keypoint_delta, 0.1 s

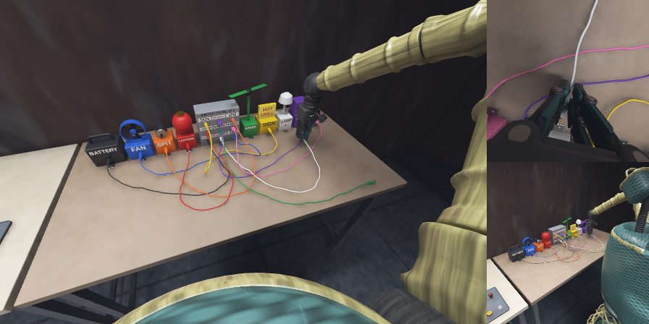R 268 531 719, -1 100 2, -95 0 -31, 11. Base. Head -13 44. Camera 591, 0 70 71, 100 0 0

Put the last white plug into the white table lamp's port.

R487517521489499497509499504 B500500500
